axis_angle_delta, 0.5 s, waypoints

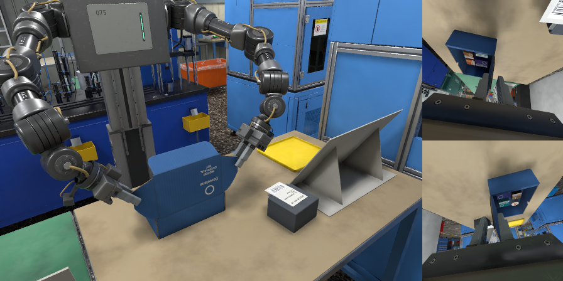R 638 -135 180, -5 66 -75, -100 -7 0, 24. L 616 203 179, 3 -66 -75, 100 4 1, 19. Base. Camera 1286 -211 633, -81 39 -43, 45 89 -4

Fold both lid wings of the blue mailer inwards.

right position: -0.2 1.2 -1.4; rotation: -0.01 -0.43 -0.90 0.3; gripper: 0.0
left position: 0.0 -1.2 -1.3; rotation: -0.04 0.97 -0.26 0.2; gripper: 0.0
base: 0.0 0.0 0.0
